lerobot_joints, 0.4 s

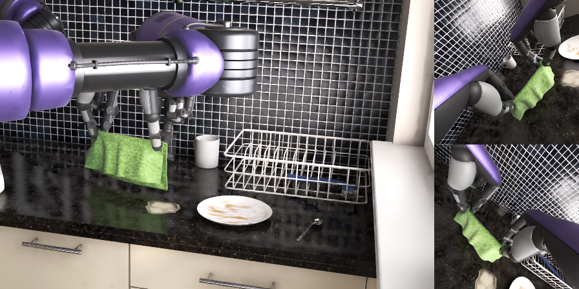R joints 91 -1 -92 83 -116 59 -136, 711 279 162, 1 1 -100, 67 74 1, 0, tips 26 67 218, 42 91 220, 10 90 220, -18 76 98, -39 73 89. L joints -28 124 15 138 50 -52 100, 603 454 163, 1 -1 -100, -98 -21 -1, 0, tips 25 -65 218, 42 -88 220, 11 -91 220, -17 -75 98, -39 -73 89. Torso joints 507. Camera -13 -1170 614, 52 81 -27, 85 -53 4
{"right_j1.pos": 91.3, "right_j2.pos": -1.2, "right_j3.pos": -91.7, "right_j4.pos": 83.0, "right_j5.pos": -116.1, "right_j6.pos": 58.9, "right_j7.pos": -135.9, "right_grip.pos": 0, "right_thumb_x.pos": 26.2, "right_thumb_y.pos": 66.8, "right_thumb_z.pos": 217.8, "right_index_x.pos": 42.2, "right_index_y.pos": 90.6, "right_index_z.pos": 219.5, "right_middle_x.pos": 10.2, "right_middle_y.pos": 90.1, "right_middle_z.pos": 220.1, "right_ring_x.pos": -17.8, "right_ring_y.pos": 75.5, "right_ring_z.pos": 97.7, "right_little_x.pos": -38.9, "right_little_y.pos": 73.3, "right_little_z.pos": 88.7, "left_j1.pos": -27.6, "left_j2.pos": 123.9, "left_j3.pos": 14.7, "left_j4.pos": 138.0, "left_j5.pos": 50.2, "left_j6.pos": -52.2, "left_j7.pos": 100.1, "left_grip.pos": 0, "left_thumb_x.pos": 25.2, "left_thumb_y.pos": -65.5, "left_thumb_z.pos": 218.1, "left_index_x.pos": 41.9, "left_index_y.pos": -88.2, "left_index_z.pos": 220.1, "left_middle_x.pos": 11.1, "left_middle_y.pos": -90.6, "left_middle_z.pos": 219.6, "left_ring_x.pos": -17.3, "left_ring_y.pos": -74.9, "left_ring_z.pos": 97.9, "left_little_x.pos": -38.8, "left_little_y.pos": -73.2, "left_little_z.pos": 88.9, "t1.pos": 507.4}

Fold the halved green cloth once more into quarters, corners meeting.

{"right_j1.pos": 89.9, "right_j2.pos": -3.4, "right_j3.pos": -91.8, "right_j4.pos": 77.1, "right_j5.pos": -111.4, "right_j6.pos": 59.5, "right_j7.pos": -141.4, "right_grip.pos": 0, "right_thumb_x.pos": 28.7, "right_thumb_y.pos": 91.2, "right_thumb_z.pos": 209.2, "right_index_x.pos": 38.7, "right_index_y.pos": 78.5, "right_index_z.pos": 214.7, "right_middle_x.pos": 9.8, "right_middle_y.pos": 78.3, "right_middle_z.pos": 214.1, "right_ring_x.pos": -18.1, "right_ring_y.pos": 76.1, "right_ring_z.pos": 97.1, "right_little_x.pos": -37.7, "right_little_y.pos": 72.6, "right_little_z.pos": 88.9, "left_j1.pos": -31.0, "left_j2.pos": 124.6, "left_j3.pos": 14.8, "left_j4.pos": 134.8, "left_j5.pos": 52.3, "left_j6.pos": -48.8, "left_j7.pos": 97.9, "left_grip.pos": 0, "left_thumb_x.pos": 28.2, "left_thumb_y.pos": -90.8, "left_thumb_z.pos": 210.1, "left_index_x.pos": 38.2, "left_index_y.pos": -75.9, "left_index_z.pos": 215.6, "left_middle_x.pos": 10.0, "left_middle_y.pos": -79.6, "left_middle_z.pos": 213.4, "left_ring_x.pos": -17.4, "left_ring_y.pos": -74.9, "left_ring_z.pos": 97.6, "left_little_x.pos": -37.7, "left_little_y.pos": -72.5, "left_little_z.pos": 89.0, "t1.pos": 507.3}
